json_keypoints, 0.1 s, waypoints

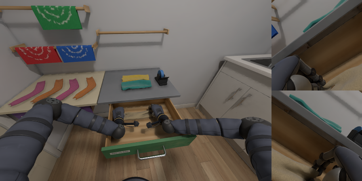R 581 -118 687, 52 17 -84, 83 13 54, 15, tips 15 33 123, 23 63 125, 6 62 125, -10 40 66, -22 40 58. L 565 102 686, 55 4 -84, -82 -17 -55, 0, tips 15 -44 125, 26 -50 126, 5 -46 125, -10 -43 56, -22 -42 51. Base. Head 0 39. Camera 135 0 1255, 78 0 -63, 0 -100 0
{"right": {"points": [519.0, -138.5, 787.8, 566.8, -119.8, 678.0, 595.5, -115.4, 696.7], "thumb": [15.3, 33.1, 123.0], "index": [23.3, 62.8, 125.2], "middle": [6.2, 62.5, 125.2], "ring": [-9.8, 40.5, 65.8], "little": [-22.0, 40.3, 57.9]}, "left": {"points": [499.0, 97.2, 786.7, 556.5, 100.8, 680.9, 572.9, 104.1, 691.8], "thumb": [14.6, -43.6, 125.4], "index": [25.6, -50.0, 125.7], "middle": [5.0, -46.4, 125.0], "ring": [-10.1, -43.2, 55.9], "little": [-21.9, -42.0, 51.0]}, "base": [0.0, 0.0, 0.000], "head": [-0.001, 0.681]}

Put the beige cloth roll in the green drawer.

{"right": {"points": [520.3, -138.0, 789.6, 563.3, -120.3, 676.8, 600.1, -114.5, 700.3], "thumb": [14.3, 24.1, 125.0], "index": [23.2, 62.9, 125.2], "middle": [5.8, 62.3, 124.9], "ring": [-9.9, 40.3, 65.5], "little": [-21.0, 39.3, 59.4]}, "left": {"points": [500.1, 97.2, 787.4, 556.7, 100.7, 681.2, 573.2, 104.1, 692.0], "thumb": [16.4, -60.6, 118.9], "index": [21.4, -40.3, 121.7], "middle": [5.0, -40.6, 121.6], "ring": [-10.2, -43.5, 55.7], "little": [-21.6, -41.9, 51.0]}, "base": [-0.5, 0.0, -0.001], "head": [-0.013, 0.677]}
